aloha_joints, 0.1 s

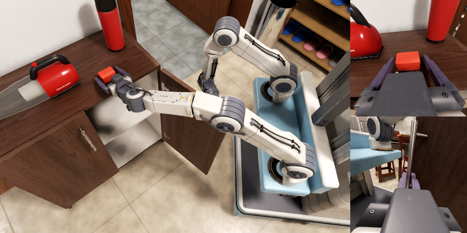R joints 8 52 128 -118 -87 0, 515 -3 619, -33 94 -5, 94 33 0, 12. L joints -10 52 54 -103 -34 92, 1003 -72 799, 66 -67 -34, -71 -71 0, 80. Torso joints 350. Camera 684 518 1528, 4 -51 -86, -99 -11 2
[-0.167, 0.902, 0.937, -1.803, -0.598, 1.613, 1.00, 0.148, 0.911, 2.226, -2.054, -1.519, 0.004, 0.15, 0.350]

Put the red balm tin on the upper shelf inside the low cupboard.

[-0.170, 0.913, 0.924, -1.804, -0.594, 1.615, 1.00, 0.147, 0.912, 2.230, -2.052, -1.518, -0.001, 0.00, 0.350]
